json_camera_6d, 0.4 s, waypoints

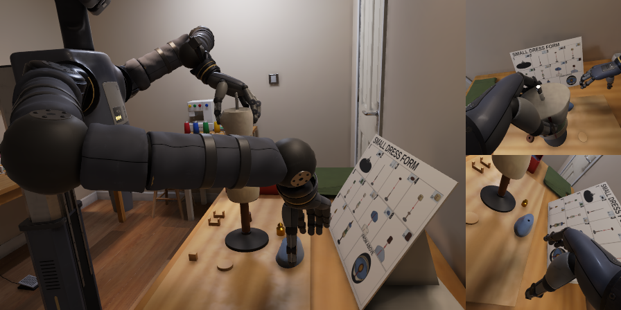R 129 171 614, 7 96 25, 41 -26 87, 96, tips 15 -12 123, 21 106 124, 4 106 125, -12 107 122, -28 104 103. L 8 -94 807, 8 98 -20, -100 8 -2, 74, tips 15 -5 125, 21 -94 126, 4 -94 125, -12 -91 122, -28 -92 108. Base. Camera 1270, -8 -97 -25
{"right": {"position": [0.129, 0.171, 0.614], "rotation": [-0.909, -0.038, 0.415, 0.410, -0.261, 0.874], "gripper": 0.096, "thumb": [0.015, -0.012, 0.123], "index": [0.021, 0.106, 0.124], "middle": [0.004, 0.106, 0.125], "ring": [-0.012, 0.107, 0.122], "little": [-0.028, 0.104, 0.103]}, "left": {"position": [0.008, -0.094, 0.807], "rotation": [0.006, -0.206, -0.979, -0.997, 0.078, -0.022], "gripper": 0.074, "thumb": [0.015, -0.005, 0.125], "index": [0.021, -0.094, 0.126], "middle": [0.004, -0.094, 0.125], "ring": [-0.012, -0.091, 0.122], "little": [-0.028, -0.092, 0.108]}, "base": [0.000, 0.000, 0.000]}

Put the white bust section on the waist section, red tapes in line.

{"right": {"position": [0.129, 0.171, 0.614], "rotation": [-0.909, -0.039, 0.415, 0.410, -0.261, 0.874], "gripper": 0.096, "thumb": [0.015, -0.012, 0.123], "index": [0.021, 0.106, 0.124], "middle": [0.004, 0.105, 0.126], "ring": [-0.012, 0.106, 0.122], "little": [-0.028, 0.105, 0.102]}, "left": {"position": [0.012, -0.054, 0.818], "rotation": [0.006, -0.204, -0.979, -0.996, 0.083, -0.023], "gripper": 0.059, "thumb": [0.016, -0.025, 0.124], "index": [0.021, -0.085, 0.127], "middle": [0.004, -0.086, 0.125], "ring": [-0.013, -0.088, 0.122], "little": [-0.028, -0.093, 0.108]}, "base": [0.000, 0.000, 0.000]}
